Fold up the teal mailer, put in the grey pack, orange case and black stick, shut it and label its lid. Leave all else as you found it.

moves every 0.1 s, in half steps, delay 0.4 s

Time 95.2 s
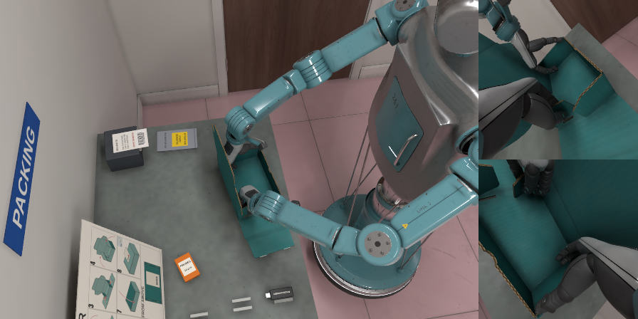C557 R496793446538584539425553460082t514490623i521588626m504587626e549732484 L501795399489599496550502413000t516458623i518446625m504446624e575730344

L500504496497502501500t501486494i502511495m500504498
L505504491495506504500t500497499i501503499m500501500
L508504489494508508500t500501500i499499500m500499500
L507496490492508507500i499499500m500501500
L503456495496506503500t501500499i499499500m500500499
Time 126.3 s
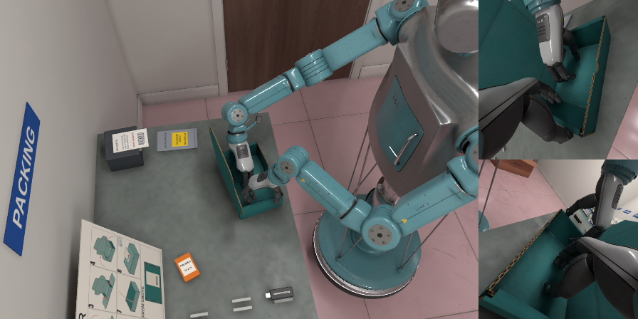C557 R497799431491600496527499404039t516519624i522573625m504575625e551735488 L514791405517597482596480483068t513492624i521413625m505406625e584749364

L506518476497490494500t500497500i500501500m496504501
Lt500491500i500505500m496506501
Lt500485500i499509500m495509501
L502518479t500501500i500498500m497508501
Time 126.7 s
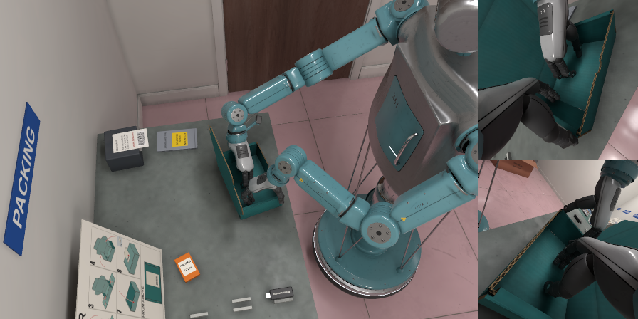C557 R497799431491599496527499404039t516520624i522573625m504575625e551735488 L515791404520596483597478488081t515501624i521408625m508402624e585749364

Lt500507500m496510502
L504516480t500509500m495512502
L503510481t500503500m494513502
L504506480m493515502
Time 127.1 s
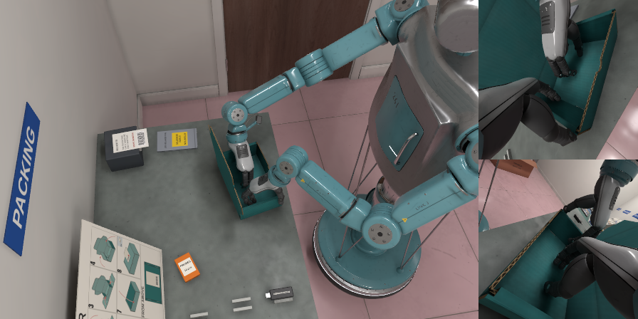C557 R497799431491599496527499404039t516520624i522573625m504575625e551735488 L515791404520597484597478489068t515490624i521415625m510401624e585750364

L501504480m492517501
L500500479m492520501
L501498478m491522500
L501500478m491523499
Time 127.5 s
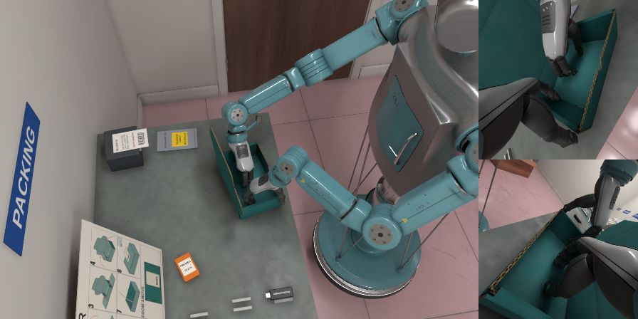C557 R497799431491599496527499404039t516520624i522573625m504575625e551735488 L515791404521596484597477489080t515499624i521408625m511399625e585750364

Lm491523499
Lm492523498
Lm492523498
hold
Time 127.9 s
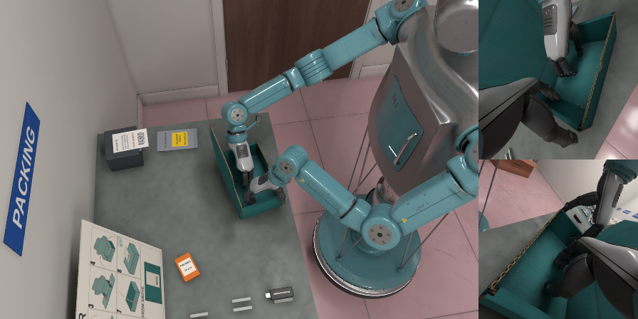C557 R497799431491600496527499404039t516520624i522573625m504575625e551735488 L516789404521596484596477488079t515498624i521408625m509401626e585749363

Lm492521498
Lm493517498
Lm494513498
Lm495509499
